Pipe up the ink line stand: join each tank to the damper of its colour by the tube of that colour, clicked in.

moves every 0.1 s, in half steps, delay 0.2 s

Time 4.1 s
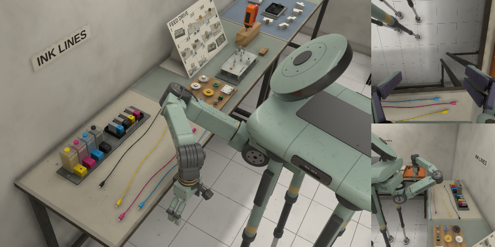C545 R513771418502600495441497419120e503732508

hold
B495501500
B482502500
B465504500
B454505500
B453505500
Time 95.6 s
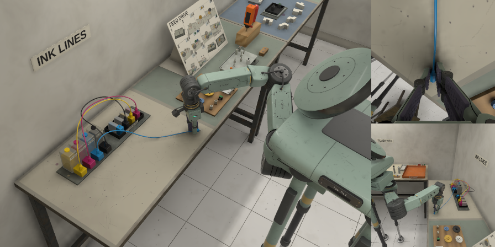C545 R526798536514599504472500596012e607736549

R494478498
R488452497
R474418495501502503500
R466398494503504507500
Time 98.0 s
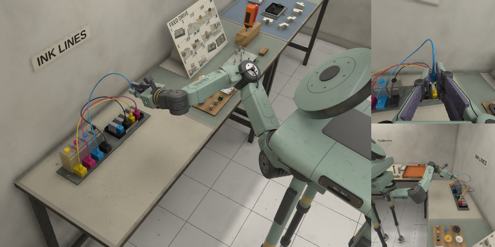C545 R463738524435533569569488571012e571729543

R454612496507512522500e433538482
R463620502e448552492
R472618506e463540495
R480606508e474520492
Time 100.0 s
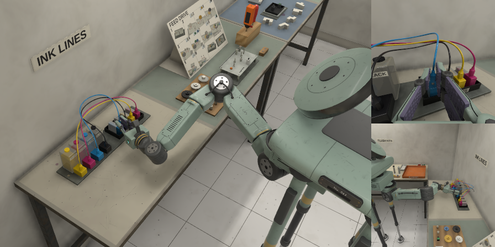C545 R449782525438515577578498562012e548740536

R499524502497500498500
R499530502494500494500
R499532502
R499538502493500493500
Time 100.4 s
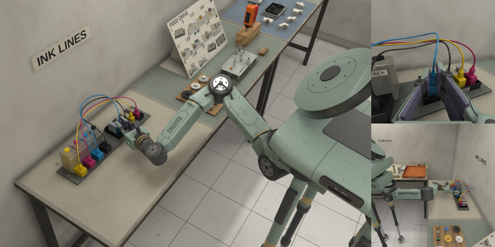C545 R449783526438513578578499562012e547741536

R499544502
R497548501491498489500
R497548501491498489500
hold
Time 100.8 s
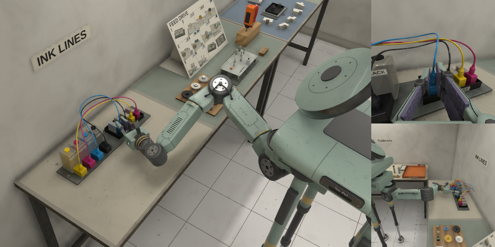C545 R449784525439512578578499562012e547742536

R499530502493500493500
R499520502494500494500
R500508500496500495500
R500498500499500497500
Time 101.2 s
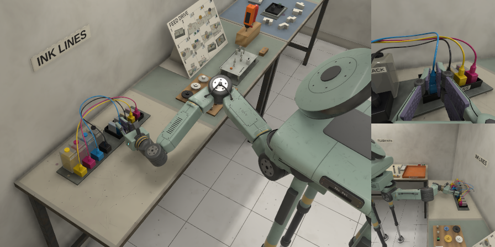C545 R449785526438514578578499562012e547743536

R500494500
hold
hold
R500498500500500500510
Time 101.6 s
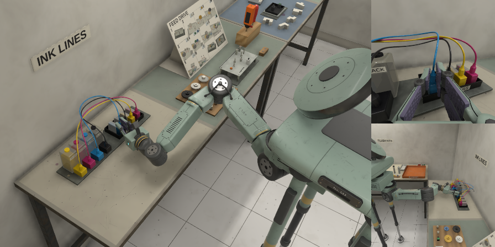C545 R449785526438515577578498562012e548742536

R502498497
R514498483e498492496
R529494464498500499500e497488493
R546482442490500493500e503482495
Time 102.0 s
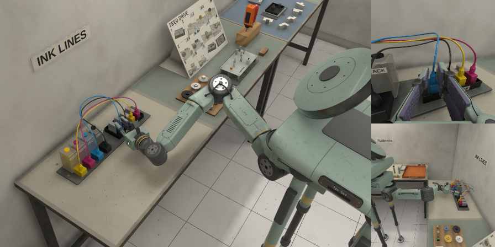C545 R450784525439515577578498562022e548742536

R557468428480500487528e509478497
R559450429469502477500
R553434434462502470500
R545424443462500470500
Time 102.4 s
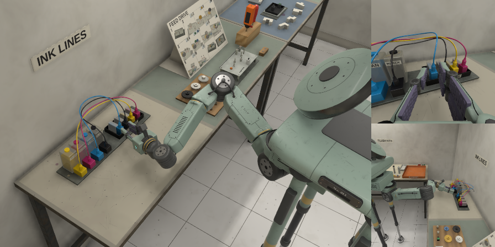C545 R459779513439526575578499563028e549738535

R537426455466500475500
R526438467478502483500
R517454478487502491500
R508476488495500497500
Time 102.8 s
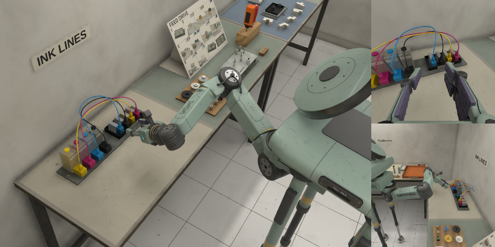C545 R468764502447554565578500563050e553733536

hold
hold
hold
hold
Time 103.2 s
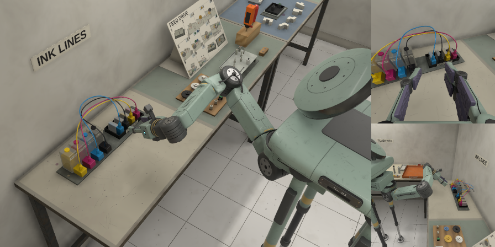C545 R470760500449558564578500563050e553731535

hold
hold
hold
hold
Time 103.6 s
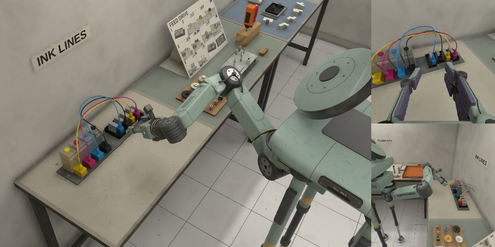C545 R470760500449558564578500562050e553731535

hold
hold
hold
hold
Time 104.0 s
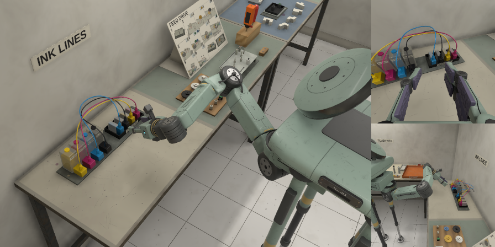C545 R470760500449558564578500562050e553731535

done
